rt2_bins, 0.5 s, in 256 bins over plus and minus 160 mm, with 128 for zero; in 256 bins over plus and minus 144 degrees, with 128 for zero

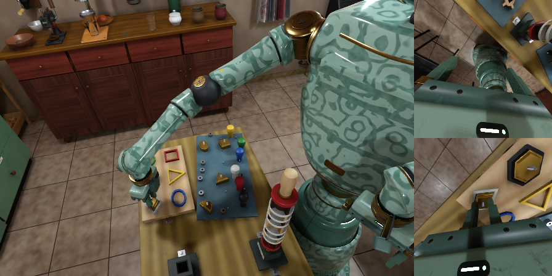R 575 -375 56, -1 0 -100, -81 -59 1, 22. L 282 157 220, 4 0 -100, 0 -100 0, 110. Base. Camera 687 140 810, -42 -58 -70, -78 63 -6

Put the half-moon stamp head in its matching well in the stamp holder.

0 125 131 145 128 128 128 203 128 128 128 128 128 128 0 128 128 128
